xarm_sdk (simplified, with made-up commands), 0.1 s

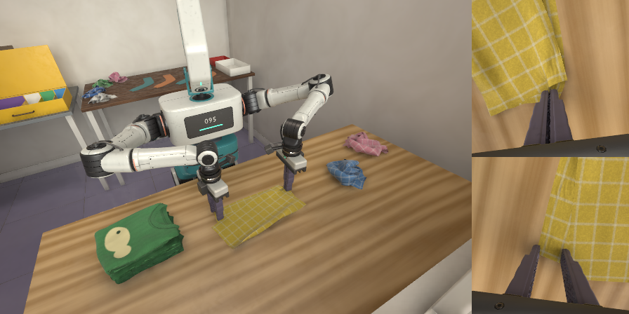R 419 -100 814, 0 0 -100, 99 15 0, 34. L 428 195 814, 0 -1 -100, -100 7 0, 2. Base. Camera 960 -233 1450, -75 31 -59, 42 91 -6
right.set_servo_cartesian([418.6, -100.0, 813.6, -179.9, 0.0, 98.7])
right.set_gripper_position(228)
left.set_servo_cartesian([428.0, 194.9, 813.6, -179.7, -0.3, -94.1])
left.set_gripper_position(12)
base.move(0.0, 0.0, 0.0)

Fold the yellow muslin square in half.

right.set_servo_cartesian([420.7, -99.9, 811.6, -179.4, -0.1, 98.7])
right.set_gripper_position(182)
left.set_servo_cartesian([428.3, 195.5, 811.6, -179.9, -0.2, -94.0])
left.set_gripper_position(0)
base.move(-0.1, 0.2, 0.0)
